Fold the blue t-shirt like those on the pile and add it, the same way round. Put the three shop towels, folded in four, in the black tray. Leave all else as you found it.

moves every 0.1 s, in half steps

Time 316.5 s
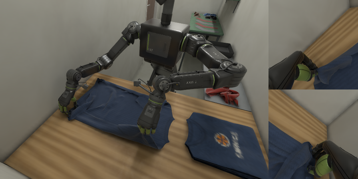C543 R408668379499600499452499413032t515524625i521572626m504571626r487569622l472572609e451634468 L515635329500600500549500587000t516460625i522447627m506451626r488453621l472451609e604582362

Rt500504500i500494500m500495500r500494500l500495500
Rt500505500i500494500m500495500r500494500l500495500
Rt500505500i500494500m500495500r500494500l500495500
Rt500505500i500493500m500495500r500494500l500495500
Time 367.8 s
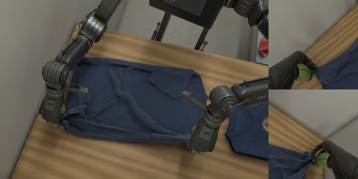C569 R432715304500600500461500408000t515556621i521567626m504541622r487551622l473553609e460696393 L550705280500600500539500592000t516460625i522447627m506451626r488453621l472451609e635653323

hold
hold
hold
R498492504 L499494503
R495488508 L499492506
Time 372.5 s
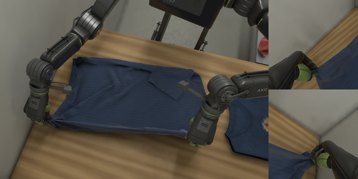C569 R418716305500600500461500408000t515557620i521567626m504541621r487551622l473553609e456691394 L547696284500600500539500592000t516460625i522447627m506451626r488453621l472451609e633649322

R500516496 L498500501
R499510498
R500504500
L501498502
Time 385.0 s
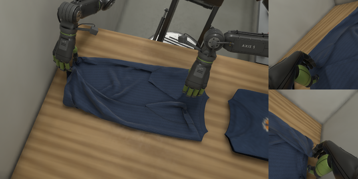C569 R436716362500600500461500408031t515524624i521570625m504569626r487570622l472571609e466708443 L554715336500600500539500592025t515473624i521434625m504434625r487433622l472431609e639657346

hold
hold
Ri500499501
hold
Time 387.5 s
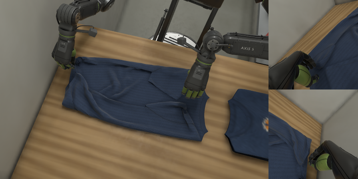C569 R436716361500600500461500408000t515540625i521551626m504548626r487547622l472549609e466708443 L554715335500600500539500592025t515473624i521434625m504434625r487433622l472431609e639657346

Rt500507499
Rt500502499i499500500m500503499r500504500l500504500
Rt500503499i499499500m500502499
Rt500505498i499496499m500500499
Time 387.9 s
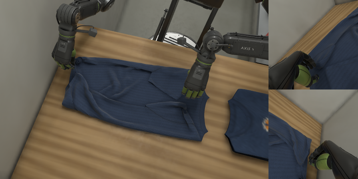C569 R436716361500600500461500408000t515541625i521552626m504550626r487549622l472551609e466708443 L554715335500600500539500592025t515473624i521434625m504434625r487433622l472431609e639657346

Rt501514494i499491496m500497498
Rt501509497i499494498m500498499
Rt501506498i500496498m500499499
Rt501502500i500497499m501500500
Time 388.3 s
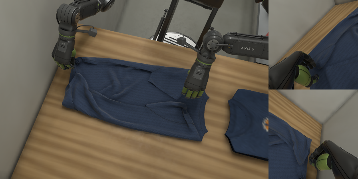C569 R436716361500600500461500408000t514543624i521552626m504550625r487551622l472553609e466708443 L554715335500600500539500592025t515473624i521434625m504434625r487433622l472431609e639657346

Rt501502499
hold
hold
Rt500504499
hold
hold
Rt500503499
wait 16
Rt501504499i499496499
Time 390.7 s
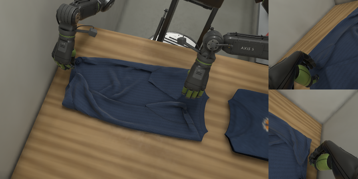C569 R436716361500600500461500408000t515542624i521552626m505550625r487551622l472553609e466708443 L554715335500600500539500592025t515473624i521434625m504434625r487433622l472431609e639657346

hold
hold
Rt500503499i500497499
Rt500503499i500498499
hold
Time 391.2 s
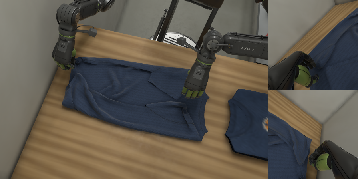C569 R436716361500600500461500408000t514541625i521551626m505550625r487551622l472553609e466708443 L554715335500600500539500592025t515473624i521434625m504434625r487433622l472431609e639657346

Rt500503499
hold
hold
hold
hold
Ri501501500
Rt501503499
hold
Rt500502499
hold
hold
Rt500504499
hold
hold
Rt500503499
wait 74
R500498512501500502500i501503501 L492502503500502500500t500504500i500496500m500496500r500496500l500496500
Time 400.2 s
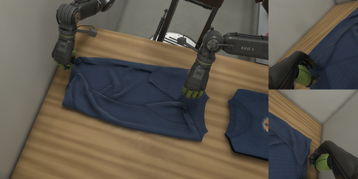C569 R436716361500600500461500408000t514540624i522549625m505550625r487551622l472553609e466708443 L554715335500600500539500592025t515473624i521434625m504434625r487433622l472431609e639657346

R500498522503500505500t500499499i501506501m499503500r500503500l500503501 L483508504500506500500
R497500533503500508500t500490500i501515502m499511501r501507500l500509501 L473516506500512500500
R496502538504500509500t500482500i500517500m500515500r500518500l500516501 L468520506500514500500t500501500
R497504540505500511500t500483500i500519500m500516500r500514500l500514500 L469524508500516500500
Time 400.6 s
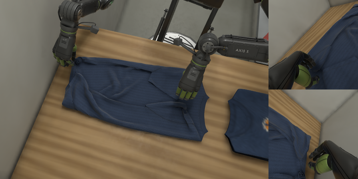C569 R435717367495600502461500408014t514531624i522560628m504560626r488560622l472563610e465710448 L548719336501600500546500589032t515477624i521430625m504430625r487429622l472427609e635659345

R498504537505500511500i499514499m500511500l501508500 L476528506498516501500
R501508531505500511500t501497500i499507499r500505500l500506499 L482530505498514501500
R502514525505500511500 L488532503501510502500
R504524521504500509500i500499499m500501500 L491532501501508502500
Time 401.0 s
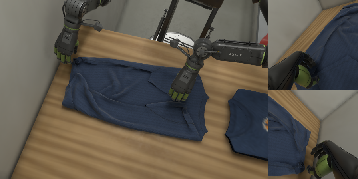C569 R434719374486599506461500408035t515522624i521572626m504571626r487571622l472573609e465712455 L543725337500600500555500584032t515477624i521430625m504430625r487429622l472427609e632663344

R504534517504500507500 L494532502
R503532512504500507500i500499500 L497526502498504501500e493510500
R503524508 L499520503
L501508502
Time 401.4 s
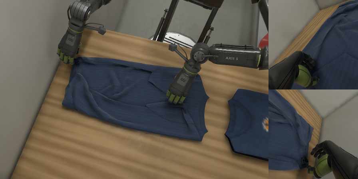C569 R434726377482598508461500408035t515522624i521571626m504571626r487571622l472574609e466715459 L542732337500600500558500582032t515477624i521430625m504430625r487429622l472427609e631665344

R502502503
L502498499500500500500
R501498502501500502500
hold
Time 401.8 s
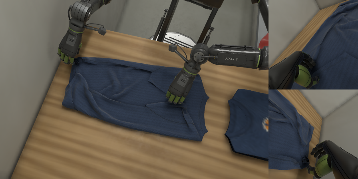C569 R435726377481598508461500408034t515522624i521571626m504571626r487571622l472574609e466715460 L542732337500600500558500582032t515477624i521430625m504430625r487429622l472427609e631666344

hold
L499502506
L495508510
L494512513
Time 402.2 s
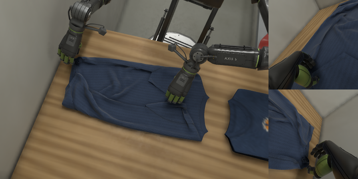C569 R434726377481598509461500408034t515522624i521571626m504571626r487571622l472574609e466715460 L541733338500600500558500582032t515477624i521430625m504430625r487429622l472427609e630666344

L496512512
L496512512
L495510510
L497506507
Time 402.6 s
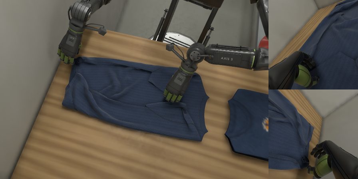C569 R434726377481598509461500408034t515522624i521571626m504571626r487571622l472574609e466715460 L540736340500600500557500582032t515477624i521430625m504430625r487429622l472427609e628669344

hold
hold
hold
hold
hold
L503498501
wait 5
L503500501
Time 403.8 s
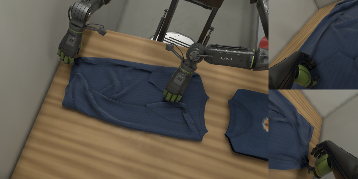C569 R434726377481598509461500408034t515522624i521571626m504571626r487571622l472574609e466715460 L540736340500600500557500582032t515477624i521430625m504430625r487429622l472427609e628669344

hold
L501500502
L501500502
hold
L503500501
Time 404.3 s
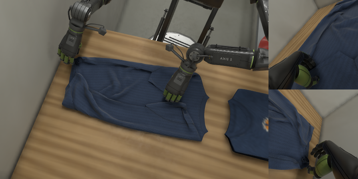C569 R434726377481598509461500408034t515522624i521571626m504571626r487571622l472574609e466715460 L540737340500600500557500582032t515477624i521430625m504430625r487429622l472427609e628669344

hold
L501500502
L501500502
L501500502
hold
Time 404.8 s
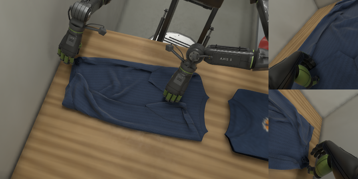C569 R434726377481598509461500408034t515522624i521571626m504571626r487571622l472574609e466715460 L540737340500600500557500582032t515477624i521430625m504430625r487429622l472427609e628670344

L501500502
hold
L502500499
hold
hold
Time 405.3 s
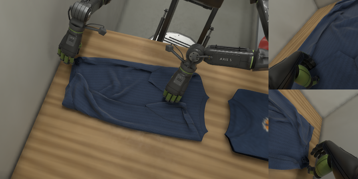C569 R434726377481598509461500408034t515522624i521571626m504571626r487571622l472574609e466715460 L540738340500600500557500582033t515477624i521430625m504430625r487429622l472427609e628670344

hold
L501498502
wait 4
L501496502t500499500
L501496502500502500500
hold
L503496501
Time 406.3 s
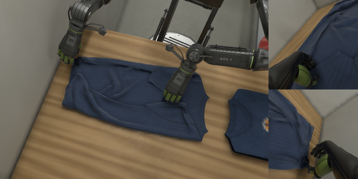C569 R434726377481598509461500408034t515522624i521571626m504571626r487571622l472574609e466715460 L540737340500600500558500581032t515476624i521430625m504430625r487429622l472427609e628669344

hold
Lt500501500
Lt500495500i500504500m500505500r500505500l500505500
hold
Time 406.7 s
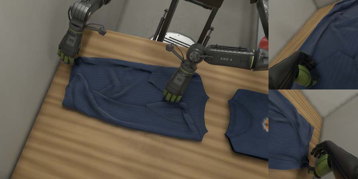C569 R434726377481598509461500408034t515522624i521571626m504571626r487571622l472574609e466715460 L540737340500600500558500581027t515474624i521432625m504432625r487432622l472430609e628669344

Li500504500m500505500r500505500l500505500
Lt500496500i500504500m500505500r500505500l500505500
Lt500496500i500504500m500505500r500505500l500505500
Lt500496500i500505500m500505500r500505500l500505500
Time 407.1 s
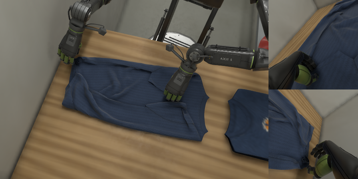C569 R434726377481598509461500408034t515522624i521571626m504571626r487571622l472574609e466715460 L540737340500600500558500581018t515470624i521436625m504438625r487438622l472436609e628669344

Lt500496500i500505500m500505500r500505500l500505500
Lt500496500i500505500m500505500r500505500l500505500
Lt500496500i500505500m500505500r500506500l500505500
Lt500495500i500505500m500505500r500506500l500505500
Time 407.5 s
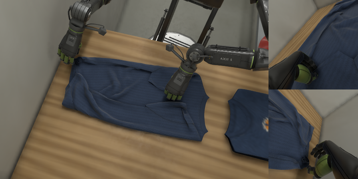C569 R434726377481598509461500408034t515522624i521571626m504571626r487571622l472574609e466715460 L540737340500600500558500581006t515464625i521443626m504445625r487445622l472443609e628669344

Lt500495500i500505500m500505500r500506500l501505500
Lt500495500i500505500m500505500r500506500l501505500
Lt500494500i500506500m500506500r500505500l500505500
Lt500493499i500507498l500504500
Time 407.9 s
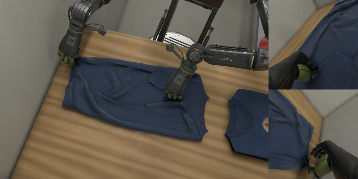C569 R434726377481598509461500408034t515522624i521571626m504571626r487571622l472574609e466715460 L540737340500600500558500581000t515462626i521448626m504450627r487452622l472449609e628669344

Lt500491499
Lt501482494i499509497m500506497
Lt503468487i498515494m501509495
Lt505458479i497521490m502512493
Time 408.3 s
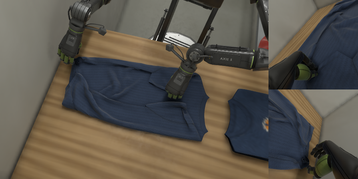C569 R434726377481598509461500408034t515522624i521571626m504571626r487571622l472574609e466715460 L540737340500600500558500581000t514461626i521450626m504451626r487453622l472451609e628669344

hold
hold
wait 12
L501494502
L502488503
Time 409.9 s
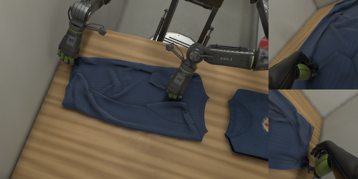C569 R434726377481598509461500408034t515522624i521571626m504571626r487571622l472574609e466715460 L540736341500600500558500581000t514460626i522450626m502452626r487453622l473451609e628669344

L503480505
L502474506
L502470506
L502470506500498500500
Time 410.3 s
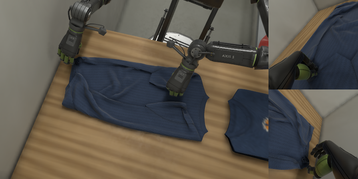C569 R434726377481598509461500408034t515522624i521571626m504571626r487571622l472574609e466715460 L540731341500600500558500581000t514460626i522450626m502452626r487453622l473451609e629667344

L503470508
L503472508
L503478505
L502484503
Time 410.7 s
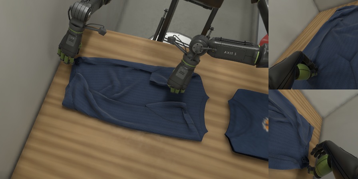C569 R434726377481598509461500408034t515522624i521571626m504571626r487571622l472574609e466715460 L541726343500600500558500582000t514460626i522450626m502452626r487453622l473451609e629665344

L501490502
hold
hold
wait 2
L502492499
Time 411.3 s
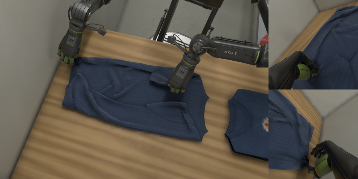C569 R434726377481598509461500408034t515522624i521571626m504571626r487571622l472574609e466715460 L541726343500600500558500582000t514460626i522450626m502452626r487453622l473451609e629664344

L500484496500498500500
L497476492500496500500
L496474491500496500500e493478497
L496474486500496500500e496482498
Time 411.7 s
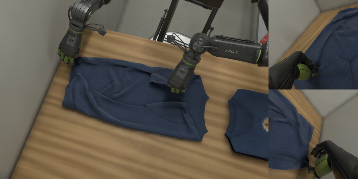C569 R434726377481598509461500408034t515522624i521571626m504571626r487571622l472574609e466715460 L540722341500600500556500583000t514460626i522450626m502452626r487453622l473451609e628661343

L496474483500496500500e494484499
L496478483500494500500e494492499
L495484482500494500500e494496499
L494492480500496500500e490498499
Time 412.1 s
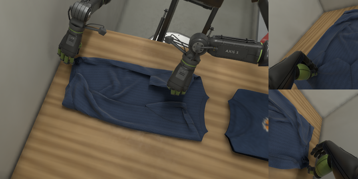C569 R434726377481598509461500408034t515522624i521571626m504571626r487571622l472574609e467714460 L538717336500600501552499585000t514460626i522450626m502452626r487453622l473451609e627659343

L493496478498496501500e490500499
L492500477e490502499
L491502475500498500500e492498498
L492504472500498500500
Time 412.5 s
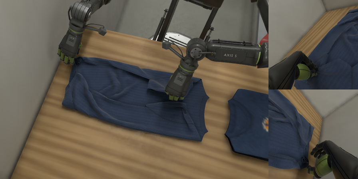C569 R435727377481598509461500408034t515522624i521571626m504571626r487571622l472574609e467715460 L536718331500600500551499586000t514460626i522450626m502452626r487453622l473451609e626659343

L492504472
L493506474498498501500
L492508477500496500500
L493510478500496500500
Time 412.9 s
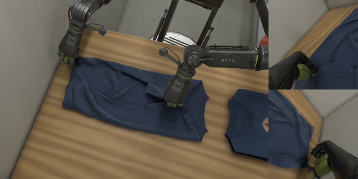C569 R434726377481598508461500408034t515522624i521571626m504571626r487571622l472574609e466715460 L534720325501600500549499587000t514460626i522450626m502452626r487453622l473451609e623660343

L494512480
L495516482498498501500
L495518482498496501500
L496518483
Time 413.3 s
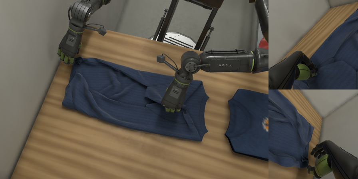C569 R434726377481598509461500408034t515522624i521571626m504571626r487571622l472574609e466715460 L533724321500600500547500588000t514460626i522450626m502452626r487453622l473451609e621662343

L497518488500498500500
L499516491
L500510493500498500500
L501504497
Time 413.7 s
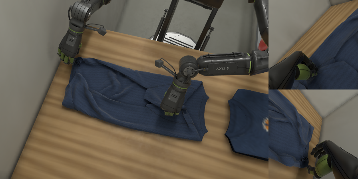C569 R434726377481598509461500408034t515522624i521571626m504571626r487571622l472574609e466715460 L532727319501600500546499589000t514460626i522450625m502452626r487453622l473451609e620664343

hold
hold
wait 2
L502504499
L501512497
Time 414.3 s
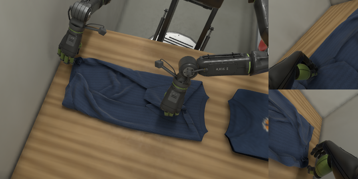C569 R434726377481598509461500408034t515522624i521571626m504571626r487571622l472574609e466715460 L532728318500600500546500589000t514460626i522450625m502452626r487453622l473451609e620665343

L501516497499500503500
L501514497
L502508499
hold
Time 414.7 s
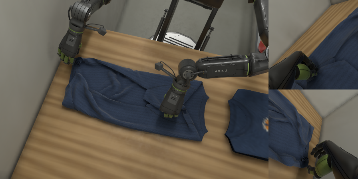C569 R434726377481598509461500408034t515522624i521571626m504571626r487571622l472574609e466715460 L532731318499600500546500589000t513460626i522450625m502452626r487453622l473451609e620667343

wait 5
Lt506465483i497518492m503509495r500498500l499498500
Lt503484492i499504497m502498497r499490501l498491501
Lt502507498i499488500m502485499r500485500l499484501
Lt501515499i500483501m501483500r500485500l500483500
